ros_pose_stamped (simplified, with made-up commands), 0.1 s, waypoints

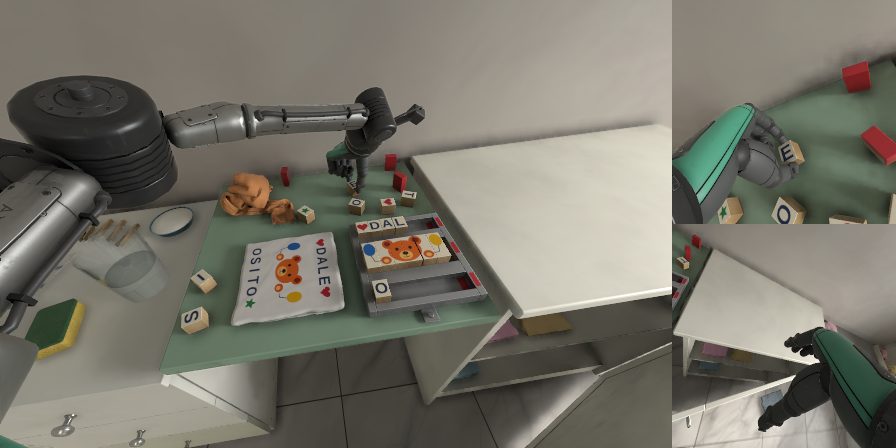R 353 -408 312, 0 0 -100, 100 0 0, 96, tips 15 -12 123, 21 106 124, 4 106 125, -13 107 122, -28 104 102. L 698 126 29, 1 0 -100, -76 -65 0, 15, tips 15 -25 125, 15 -66 125, 6 -43 74, -10 -40 66, -21 -39 59. Base. Head 15 28. Camera 212 23 376, 68 22 -69, 24 -97 -7
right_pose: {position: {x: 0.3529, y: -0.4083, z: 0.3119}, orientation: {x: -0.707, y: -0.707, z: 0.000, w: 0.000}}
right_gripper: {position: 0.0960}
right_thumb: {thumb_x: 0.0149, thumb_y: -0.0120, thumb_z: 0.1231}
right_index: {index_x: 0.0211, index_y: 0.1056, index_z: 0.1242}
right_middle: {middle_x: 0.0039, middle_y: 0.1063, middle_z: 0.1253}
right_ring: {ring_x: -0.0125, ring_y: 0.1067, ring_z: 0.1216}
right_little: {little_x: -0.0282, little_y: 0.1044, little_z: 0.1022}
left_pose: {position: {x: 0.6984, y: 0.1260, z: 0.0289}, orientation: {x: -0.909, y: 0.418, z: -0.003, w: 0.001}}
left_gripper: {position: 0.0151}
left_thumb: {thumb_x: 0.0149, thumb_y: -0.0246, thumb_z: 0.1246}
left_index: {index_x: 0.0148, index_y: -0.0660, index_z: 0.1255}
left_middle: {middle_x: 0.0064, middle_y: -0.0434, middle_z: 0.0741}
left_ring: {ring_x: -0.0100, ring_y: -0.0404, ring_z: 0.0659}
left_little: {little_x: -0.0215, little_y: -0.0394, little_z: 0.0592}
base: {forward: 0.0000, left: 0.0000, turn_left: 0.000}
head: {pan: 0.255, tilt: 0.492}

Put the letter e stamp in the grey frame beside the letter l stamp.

right_pose: {position: {x: 0.3533, y: -0.4085, z: 0.3117}, orientation: {x: -0.707, y: -0.707, z: 0.000, w: 0.000}}
left_pose: {position: {x: 0.6904, y: 0.1171, z: 0.0442}, orientation: {x: -0.908, y: 0.420, z: -0.001, w: 0.002}}
left_gripper: {position: 0.0001}
left_thumb: {thumb_x: 0.0159, thumb_y: -0.0399, thumb_z: 0.1205}
left_index: {index_x: 0.0174, index_y: -0.0514, index_z: 0.1212}
left_middle: {middle_x: 0.0064, middle_y: -0.0435, middle_z: 0.0691}
left_ring: {ring_x: -0.0099, ring_y: -0.0404, ring_z: 0.0609}
left_little: {little_x: -0.0210, little_y: -0.0394, little_z: 0.0572}
base: {forward: 0.0002, left: -0.0009, turn_left: -0.001}
head: {pan: 0.248, tilt: 0.492}
